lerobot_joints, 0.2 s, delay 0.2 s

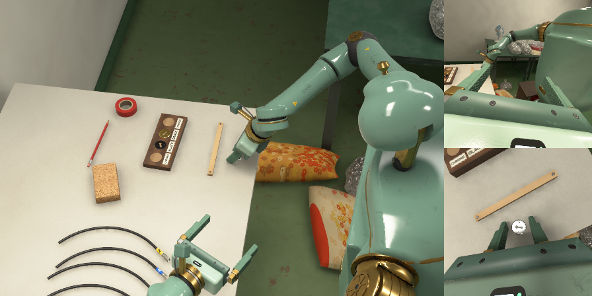R joints 67 63 -86 115 -163 75 53, 496 -311 15, 47 -7 -88, -15 -99 -1, 44. L joints 42 43 -24 108 -73 96 -94, 390 126 286, -34 -94 -7, -94 35 -4, 110. Torso joints 295. Camera 156 936 1564, 19 -62 -76, -96 -28 -1
{"right_j1.pos": 66.7, "right_j2.pos": 63.2, "right_j3.pos": -85.6, "right_j4.pos": 115.5, "right_j5.pos": -163.5, "right_j6.pos": 75.1, "right_j7.pos": 53.2, "right_grip.pos": 40, "left_j1.pos": 41.5, "left_j2.pos": 42.8, "left_j3.pos": -23.6, "left_j4.pos": 107.9, "left_j5.pos": -73.0, "left_j6.pos": 96.4, "left_j7.pos": -94.0, "left_grip.pos": 100, "t1.pos": 295.2}

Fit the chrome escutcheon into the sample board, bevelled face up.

{"right_j1.pos": 66.7, "right_j2.pos": 63.0, "right_j3.pos": -85.8, "right_j4.pos": 115.5, "right_j5.pos": -163.8, "right_j6.pos": 75.1, "right_j7.pos": 53.4, "right_grip.pos": 24, "left_j1.pos": 41.5, "left_j2.pos": 42.8, "left_j3.pos": -23.6, "left_j4.pos": 107.8, "left_j5.pos": -73.0, "left_j6.pos": 96.4, "left_j7.pos": -94.0, "left_grip.pos": 100, "t1.pos": 295.1}
